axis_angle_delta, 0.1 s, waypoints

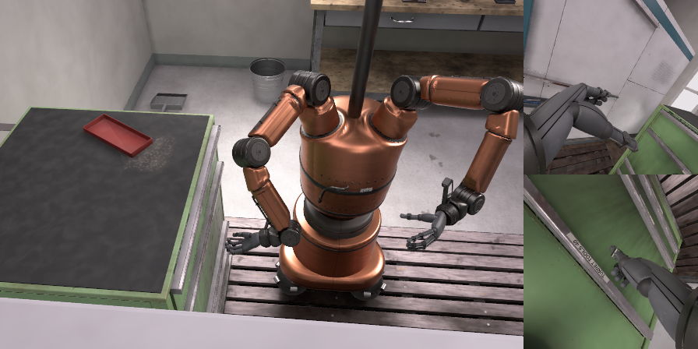R 415 -423 308, 6 -95 32, 0 -32 -95, 0, tips 54 80 67, 20 68 88, 4 71 93, -11 66 89. L 528 103 544, 3 -98 -19, -99 -1 -10, 81, tips 13 10 103, 18 -89 104, 3 -89 105, -11 -90 102. Camera 1302 -229 1488, -71 -6 -70, -8 100 0

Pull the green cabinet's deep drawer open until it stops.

right position: -1.3 0.2 -1.6; rotation: 0.27 -0.35 -0.90 3.7; thumb: 0.0 0.0 0.0; index: 0.0 0.0 0.0; middle: 0.0 0.1 0.1; ring: 0.0 0.0 0.0
left position: 0.1 0.0 0.0; rotation: -0.31 -0.95 0.08 0.1
